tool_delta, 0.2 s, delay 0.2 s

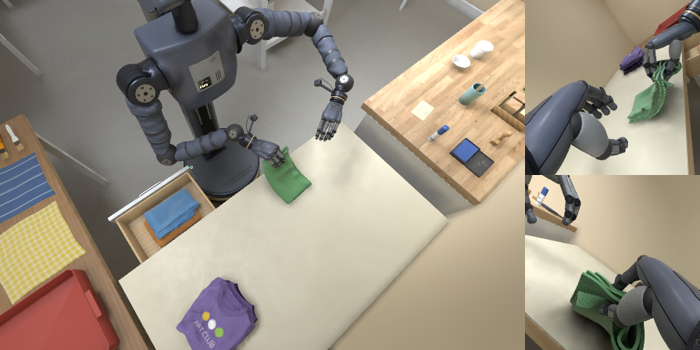R 96 943 462, 60 76 -26, 65 -65 -40, 8, tips 16 29 125, 22 52 126, 9 51 127, -12 48 122, -27 49 109. L 257 898 563, -21 85 -49, 33 53 78, 47, tips 15 -16 124, 21 -78 126, 4 -77 126, -13 -78 122, -28 -80 109. Base. Camera 1839, 2 92 38, 100 -2 0

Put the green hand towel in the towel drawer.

R497509499502501498492t504542480i497477489m496488493r501494497l500500501 L500500500t500500500i500500500m500500500r500500500l500501500 B500500500
